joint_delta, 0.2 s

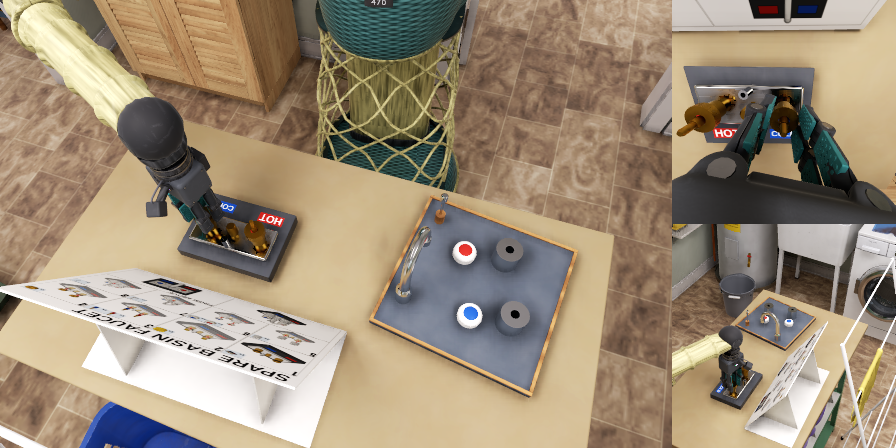R joints 97 54 87 108 95 91 80, 716 -251 87, 0 0 -100, -43 -90 0, 33. Torso joints 601. Camera 1110 117 834, -47 -14 -87, -17 98 -7

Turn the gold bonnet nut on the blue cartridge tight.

R497500501500498498745496 T502
